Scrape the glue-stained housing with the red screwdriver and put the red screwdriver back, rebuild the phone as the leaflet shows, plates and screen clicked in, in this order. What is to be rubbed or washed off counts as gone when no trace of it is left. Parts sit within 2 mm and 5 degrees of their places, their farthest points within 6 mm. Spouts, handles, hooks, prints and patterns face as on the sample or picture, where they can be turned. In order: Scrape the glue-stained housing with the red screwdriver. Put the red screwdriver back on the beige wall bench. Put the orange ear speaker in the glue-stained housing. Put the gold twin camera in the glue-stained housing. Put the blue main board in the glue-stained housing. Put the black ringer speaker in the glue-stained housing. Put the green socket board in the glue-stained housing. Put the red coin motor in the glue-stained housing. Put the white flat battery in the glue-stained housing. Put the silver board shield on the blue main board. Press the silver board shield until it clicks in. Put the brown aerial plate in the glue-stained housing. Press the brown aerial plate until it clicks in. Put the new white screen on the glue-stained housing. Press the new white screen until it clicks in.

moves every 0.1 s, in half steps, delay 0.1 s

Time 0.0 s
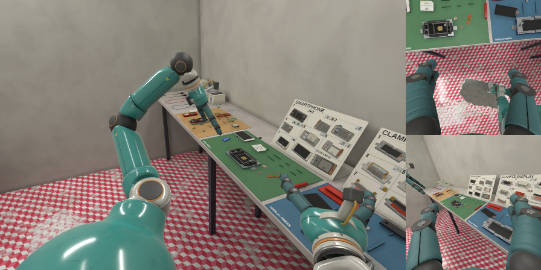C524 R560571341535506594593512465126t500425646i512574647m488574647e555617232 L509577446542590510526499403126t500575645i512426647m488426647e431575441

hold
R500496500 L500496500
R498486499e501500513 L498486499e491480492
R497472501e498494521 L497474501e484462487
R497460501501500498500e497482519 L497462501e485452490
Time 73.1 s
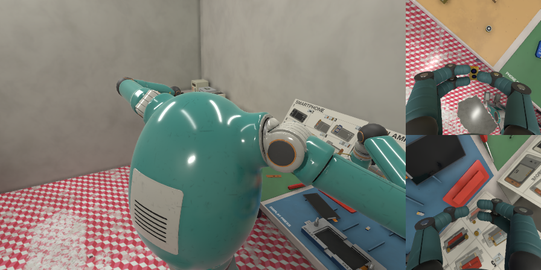C524 R635626429516592536524461589012t500484630i512514631m488514631e617593336 L476634587526593527587490451009t500514629i512488630m488488631e413560518

hold
L507494495498496498500t500499500m500504498
L512490490497488494500
L527490477492474489500
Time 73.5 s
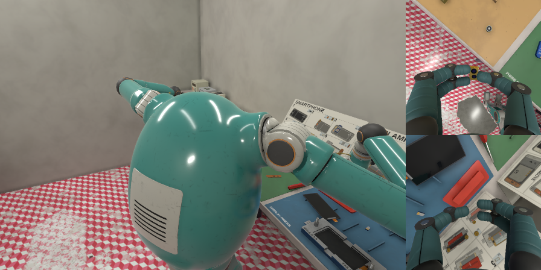C524 R636626428516592536525461589012t500484630i512514631m488514631e617593336 L477633587526593526588489453009t500514630i512488630m488488631e413559518

L543494464487462484500
L557498456482452479500
L565500451480444477500
L568500446478442475500
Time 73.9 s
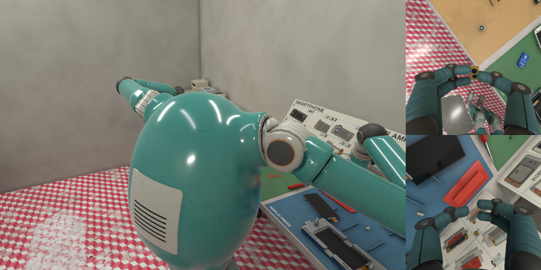C524 R636626428516592536525461589012t500484630i512514631m488514631e617593336 L487632579530592525595474483009t500515630i512488630m488489630e413560518

L568500446476442476500
L566500448474440476500
L566500448472442478500t500497499i500502500
L566498448470444481500
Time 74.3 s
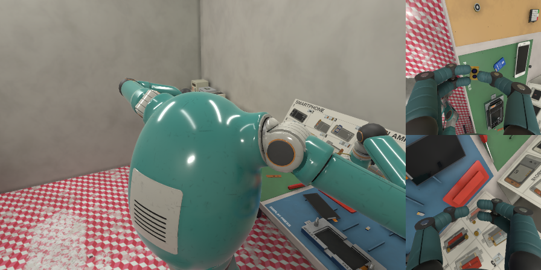C524 R635626428516592536525461589012t500484630i512514631m488514631e617593336 L501632567536590523586459530009t500515630i512488630m488489630e417563520

L566500448469442483500
L566500448469442485500
L566500448467442487500e544522519
L568498448466442494500e557522523
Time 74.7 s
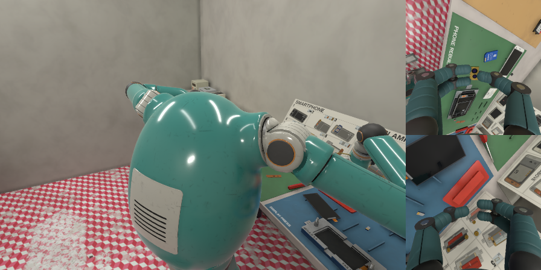C524 R635626428516592536524461589012t500484630i512514631m488514631e617593336 L518632554538591518555463575009t500515630i512489630m488489630e424568524

L566500448468442501500e569526525
L567502450469442509500e583526524
L567498452472440515500
L567498452475440520500
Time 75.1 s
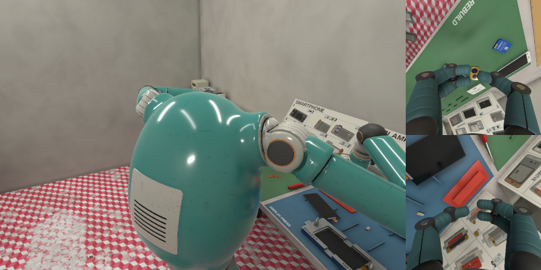C524 R635626429516592536524460589012t500484630i512514631m488514631e617593336 L530632545529595512523481595009t500515630i512489630m488489630e442573529

L565504451476440524500
L565508452480442524500
L561518455484444525500
L547540464489454520500
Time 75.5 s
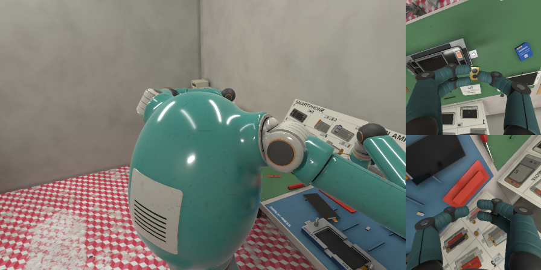C524 R636626428516592536525461589012t500484630i512514631m488514631e617593336 L544633534509600504481498598009t500515630i512489630m488489630e467577530

L531558477494470513500t500497498m500502499
L514554487497486507500
L504534497
L500516500
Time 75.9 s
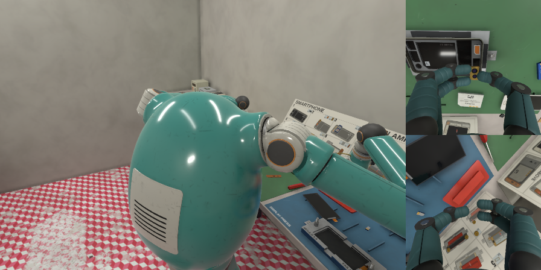C524 R636626429516592536525461589012t500484630i512514631m488514631e617593336 L549644530499600501463499593009t500515630i512489631m488489630e475582527

L500506500
hold
hold
L498502500502498502500
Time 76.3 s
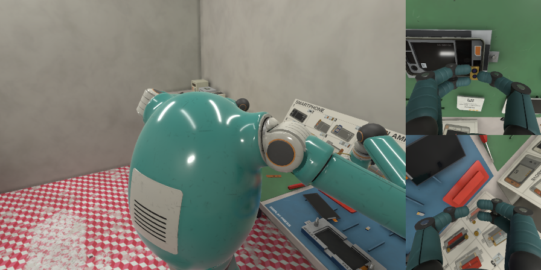C524 R636626428516592536525460589012t500484630i512514631m488514631e617593336 L550645530500600501463499593009t500515630i512489631m488489630e475583527

L496506503505496503500
L496514503509496507500
L495520505510494509500
L496518503507496505500
